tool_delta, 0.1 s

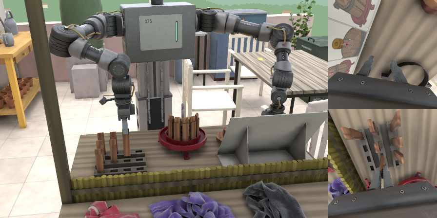R -172 624 1188, 0 100 0, -11 0 99, 8. L 525 752 1367, 0 100 0, -34 0 94, 48. Base. Camera 802, -1 41 91, 100 2 0

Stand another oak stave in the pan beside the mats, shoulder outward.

R480515452500500500492 L500500500 B500500500
